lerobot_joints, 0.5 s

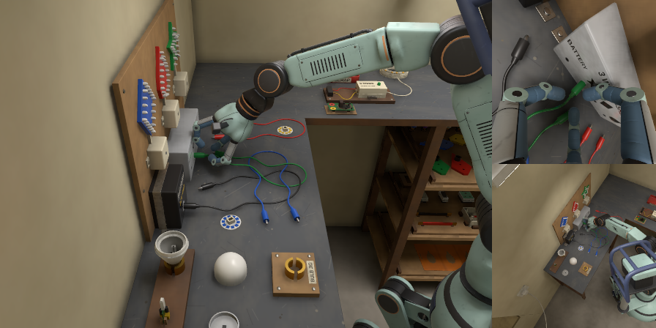R joints -21 11 90 12 30 33, 603 256 885, 50 37 -79, 83 -46 31, 30, tips 0 -23 133, 19 11 132, -20 12 133. Torso joints 24. Base. Camera 11 797 1452, 52 -60 -60, -76 -65 0
{"j1.pos": -21.0, "j2.pos": 11.0, "j3.pos": 90.2, "j4.pos": 12.3, "j5.pos": 29.6, "j6.pos": 33.2, "grip.pos": 21, "thumb_x.pos": 0.0, "thumb_y.pos": -23.1, "thumb_z.pos": 132.8, "index_x.pos": 19.4, "index_y.pos": 11.3, "index_z.pos": 132.1, "middle_x.pos": -20.1, "middle_y.pos": 11.8, "middle_z.pos": 132.8, "t1.pos": 23.8, "forward.pos": 0.0, "left.pos": 0.0, "turn_left.pos": 0.0}

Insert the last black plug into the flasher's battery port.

{"j1.pos": -20.3, "j2.pos": 7.0, "j3.pos": 91.3, "j4.pos": 24.8, "j5.pos": 36.5, "j6.pos": 13.1, "grip.pos": 22, "thumb_x.pos": 0.0, "thumb_y.pos": -22.9, "thumb_z.pos": 132.9, "index_x.pos": 20.2, "index_y.pos": 11.4, "index_z.pos": 132.7, "middle_x.pos": -20.9, "middle_y.pos": 12.2, "middle_z.pos": 132.8, "t1.pos": 23.8, "forward.pos": -0.1, "left.pos": 0.1, "turn_left.pos": 0.0}
